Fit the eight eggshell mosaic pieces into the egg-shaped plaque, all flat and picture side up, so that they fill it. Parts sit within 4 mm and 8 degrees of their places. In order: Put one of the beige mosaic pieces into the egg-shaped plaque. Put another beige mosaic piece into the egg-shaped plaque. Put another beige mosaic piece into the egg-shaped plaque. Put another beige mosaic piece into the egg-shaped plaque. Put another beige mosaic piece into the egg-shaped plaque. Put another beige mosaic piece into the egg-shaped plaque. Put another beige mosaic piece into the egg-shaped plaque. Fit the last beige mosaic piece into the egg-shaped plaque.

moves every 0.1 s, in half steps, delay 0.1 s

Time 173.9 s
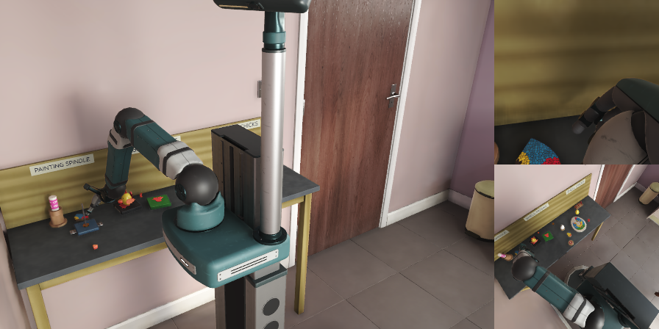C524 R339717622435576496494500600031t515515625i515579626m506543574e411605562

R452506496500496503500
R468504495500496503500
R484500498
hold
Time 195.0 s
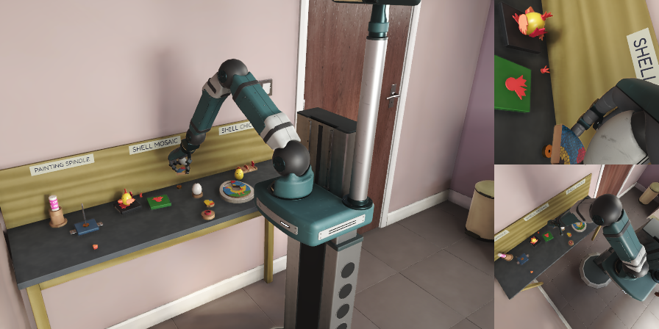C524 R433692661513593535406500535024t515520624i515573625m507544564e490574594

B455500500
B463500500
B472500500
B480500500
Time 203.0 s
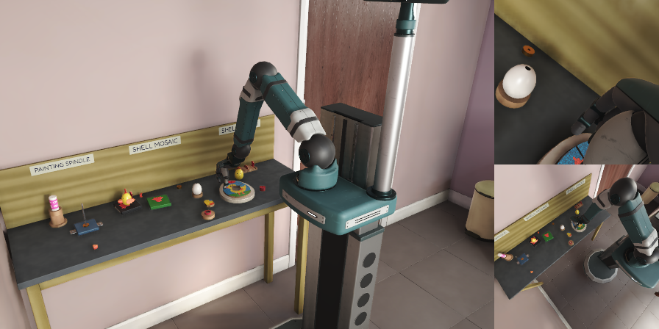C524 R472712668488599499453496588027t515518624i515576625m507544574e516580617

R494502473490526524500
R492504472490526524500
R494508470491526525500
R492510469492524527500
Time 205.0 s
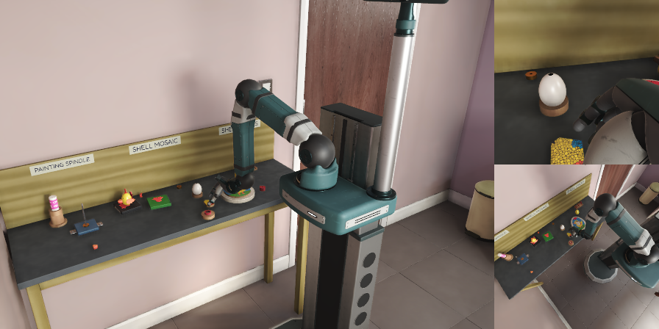C524 R460721649434575498497500600037t515512624i515582625m507544574e503596617

R497516500
R500518500
R500512500
hold
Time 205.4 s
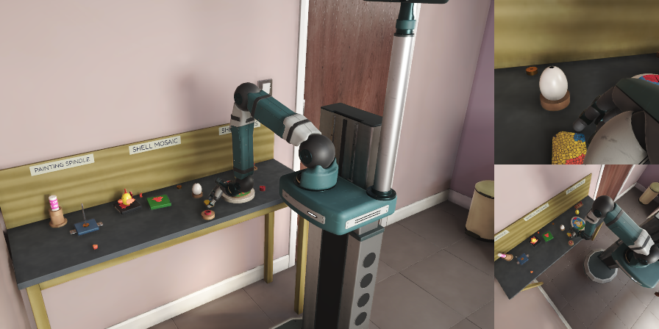C524 R460725649434575498497500600037t515512624i515582625m507544574e502599618

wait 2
Rt500506500i500495500
hold
Rt500506500i500495500
Rt500504500i500495500
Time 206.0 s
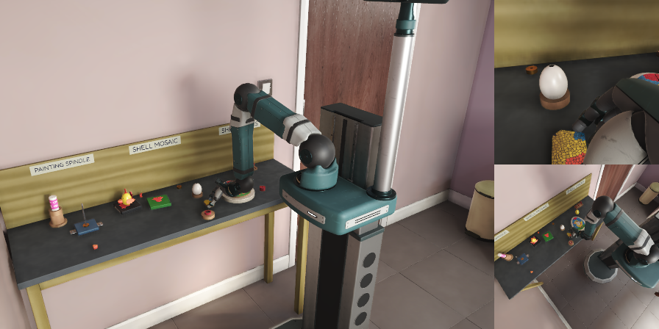C524 R460725649434575498497500600031t515515624i515579625m507544574e502600618

Rt500501500i500498500
Rt500504499i500495499m500500499
Rt501506499i501494499m500500497
Rt501507499i501493499
Rm500500497
Rm500500497
Rm500500497
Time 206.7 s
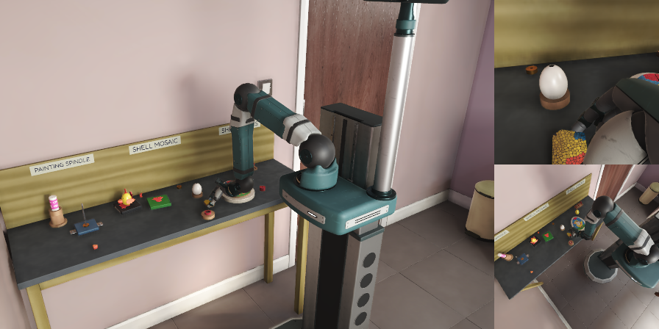C524 R460725649434575498497500600028t515517624i515576625m507544571e502600618

hold
Rt500507499m500500497
R500500500500496494500
R499498501500492486500
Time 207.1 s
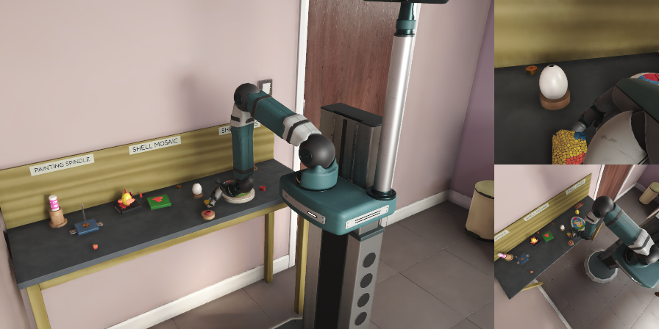C524 R460725649434575497496500600028t515517624i515576625m507544567e502600618

R497496500500488483500m500501498
R496496501500486480500
R496498501502486479500
R496498501503484480500
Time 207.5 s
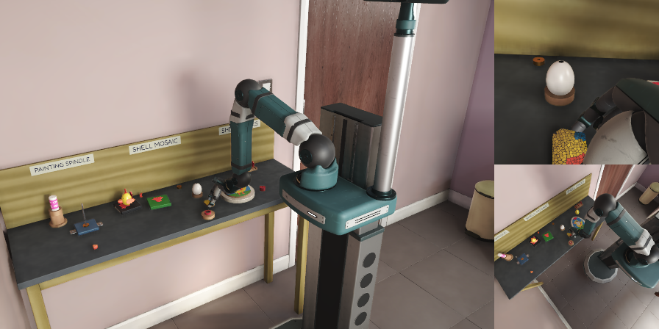C524 R460725649445583493487500599028t515517624i515576625m507545564e503596617

R499498501502488484500
hold
R500500500
hold
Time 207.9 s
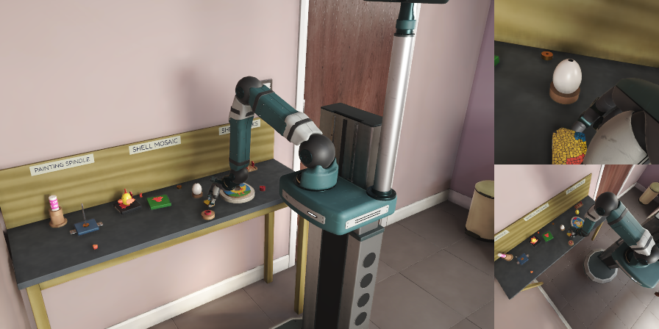C524 R460725649453588490481500598028t515517624i515576625m507545564e503593616

hold
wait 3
R501502499
hold
hold
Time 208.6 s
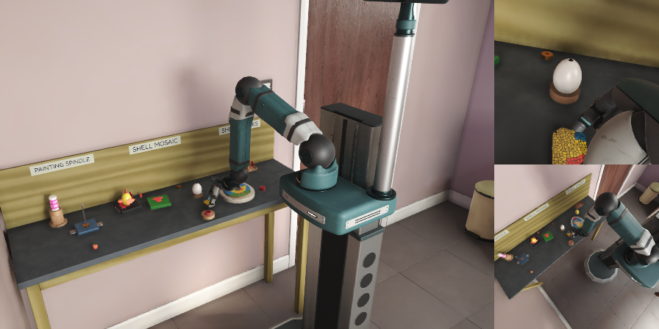C524 R460725649453588490481500598028t515518624i515576625m507545564e503593616

R500500500
R500498500
R501488501500504506500
R504476502500510511500
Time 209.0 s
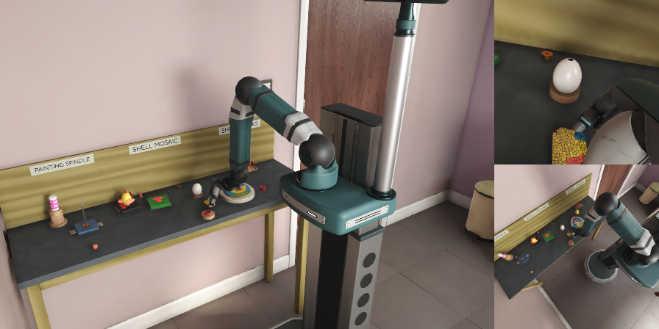C524 R460725649453588490481500598028t515517624i515576625m507545564e503593616

R507474504498510510500
R511480509498508507500
R517482515500508503500
R524482522500508503500
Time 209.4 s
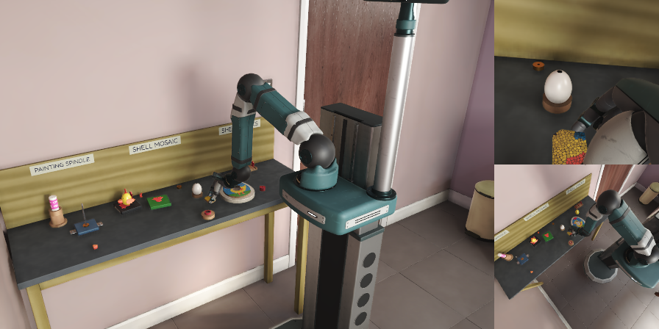C524 R461720650447584493487500599028t515517624i515576625m507545564e505590616

R539478535500512500500
R553476549500516500500
R565482559500518500500
R571492565500520500500
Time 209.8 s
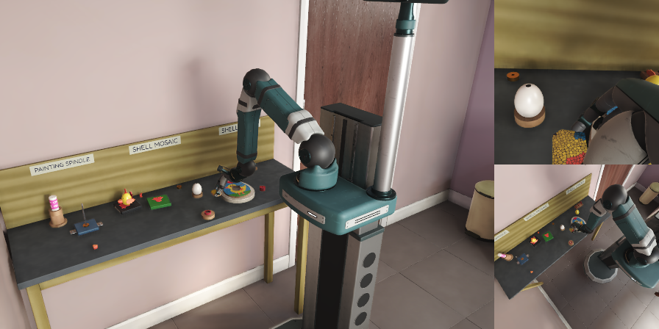C524 R469715658446584498496500600028t515517624i515576625m507545564e511586618

R569496564500520500500
R562500557501516499500
R549500542501512499500
R533502529500508500500
